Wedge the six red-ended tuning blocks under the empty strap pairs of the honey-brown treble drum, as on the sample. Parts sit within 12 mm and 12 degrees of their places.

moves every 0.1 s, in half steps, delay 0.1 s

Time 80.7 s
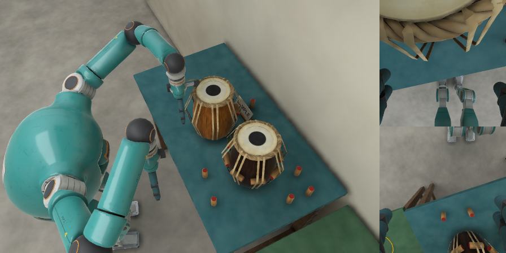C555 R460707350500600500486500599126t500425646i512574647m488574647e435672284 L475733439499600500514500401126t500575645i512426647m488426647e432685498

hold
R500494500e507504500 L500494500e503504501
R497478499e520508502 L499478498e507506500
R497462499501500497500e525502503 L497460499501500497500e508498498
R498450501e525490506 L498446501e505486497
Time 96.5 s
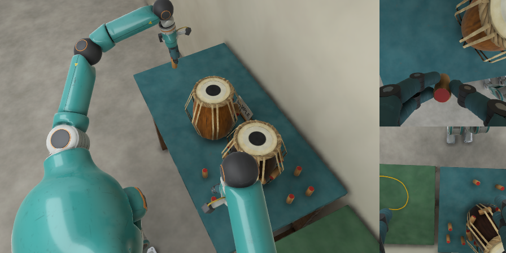C555 R518686312500600500451500587126t500426646i512573647m488573647e522662246 L471704479506600507516506402013t500516646i512489645m488483647e400664447

R501514528507496503500t500511500i500489500m500489500e497492502 L512508446500512500500
R501518537509496504500t500508499i500490499m500490499e495486503 L516510422500516500500
R502520546510494505500t500507500i500489500m500489500e501494509 L519514401500518500500
R503520550513494506500t500506500i500489500m500489500e506502517 L524512389500520500500
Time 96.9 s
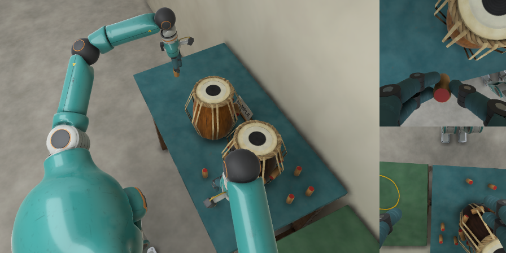C555 R518689318497600505449495586102t500439646i512558647m488558647e522661247 L473706465507600507507507400013t500516646i512489645m488483647e398664447

R501526551513494506500t500506500i500488500m500488500 L525516384498522501500
R501528551512492504500t500507500i500489500m500489500 L525518384498522501500
R501528551512490500500t500508500i500489500m500489500 L524516387497522499500
R500528549511490498500t500508500i500488500m500488500 L524518387497522499500
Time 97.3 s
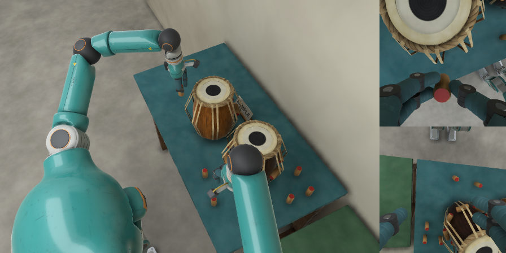C555 R518695331493599514444485581078t500448646i512543647m488543647e524664253 L479710438508600506489507401013t500516646i512489645m488483647e402663446

R497532549510486496500t500508500i500488500m500488500 L521530393498524501500e535496492
R496534547507484496500t500509500i500489500m500489500 L519544401500526500500
R495536541505482492500t500509500i500495500m500495500 L516562415500528500500
R492536537503480489500t500509500i500496500m500496500 L512580427499530498500
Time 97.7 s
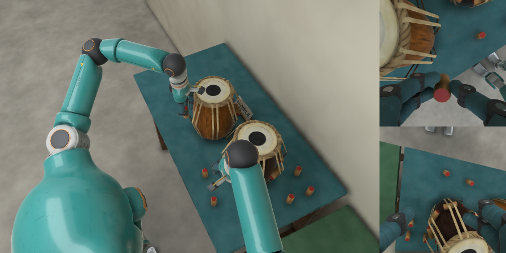C555 R518702340494598518436483575058t500457646i512532647m488532647e526667258 L483717418509600504473507404013t500516646i512489645m488483647e408663445

R492536533502478487500t500511500 L509594438497530499500
R492534529501478486500t500506499i500493499m500493499e503504524 L508600448498528501500
R490532522499478487500t500503500i500499500m500499500 L508602460500524500500
R490530518498478485500t500505499i500497499m500497499 L506602471500518500500e531536497
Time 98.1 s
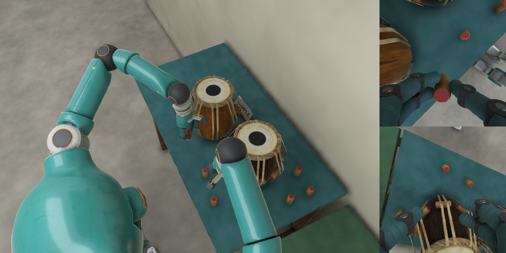C555 R516709347501598518423489563044t500467645i512528647m488528647e528669264 L485737406509600502453506412013t500516646i512489645m488483647e417670445

R489530513496478486500t500503500i500502500m500502500 L504600483499512498500e523540500
R491526512496476486500t500502500i500502500m500502500 L504596495
R493526511496478486500 L502596503
R494522509495478484500 L504588507500500500500
